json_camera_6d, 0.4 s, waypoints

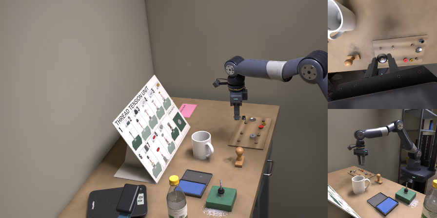R 308 24 1864, 11 87 49, 16 -50 85, 30. Camera 1103, -10 -87 -49
{"arm": {"position": [0.308, 0.024, 1.864], "rotation": [-0.980, 0.013, 0.197, 0.164, -0.500, 0.850], "gripper": 0.030}}

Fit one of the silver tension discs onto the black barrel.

{"arm": {"position": [0.264, 0.100, 1.738], "rotation": [-0.980, 0.013, 0.197, 0.165, -0.497, 0.852], "gripper": 0.020}}
